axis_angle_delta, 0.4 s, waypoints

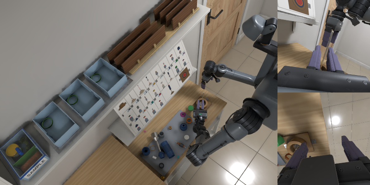R 451 -107 123, 0 0 -100, 0 -100 0, 94. L 384 73 152, 54 -84 3, -84 -54 8, 20. Base. Camera -17 803 1694, 45 -28 -85, -72 -67 -16

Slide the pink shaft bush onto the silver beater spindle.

right position: 0.0 -0.1 0.0; rotation: -0.98 -0.12 -0.13 0.1
left position: 2.2 5.6 0.3; rotation: -0.80 0.45 0.39 25.7; gripper: 2.8
base: 0.0 0.0 0.0
